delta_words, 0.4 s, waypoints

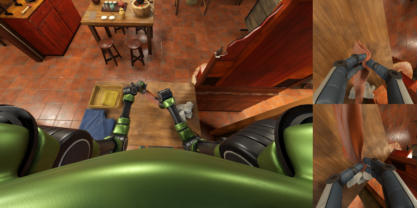R 90 807 382, 29 82 49, 41 -57 71, 0, tips 0 -11 143, 12 3 146, -12 4 147. L -108 808 498, 17 94 29, 47 -34 81, 0, tips 0 10 144, 12 -3 145, -12 -4 146. Base. Head 0 66. Camera 1810, 0 91 41, 100 0 0

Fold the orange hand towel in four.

R left 10 down 19 near 18t500529483i500475484m500474484 L left 11 down 18 near 18 tipnear 1t500471482i500523486m500526485 B500499500 E501500
